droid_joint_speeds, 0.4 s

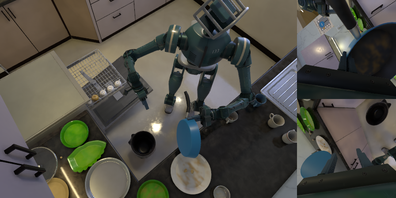R joints 31 56 -12 111 80 -85 -99, 484 -286 1018, 41 44 -80, -64 -49 -59, 60. L joints 41 28 -38 104 84 -32 13, 544 -6 1096, 46 -89 -1, 63 34 -70, 3. Torso joints 405. Base. Camera 963 -141 2158, -42 -11 -90, -25 97 0

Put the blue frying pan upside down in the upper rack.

[0.86, -0.37, -0.41, -0.11, 0.03, -0.37, -0.67, 0.46, -0.38, -0.91, 0.05, -0.25, -1.14, 0.53, 0.69, 1.00, 0.000, 0.000, 0.000, 0.000]
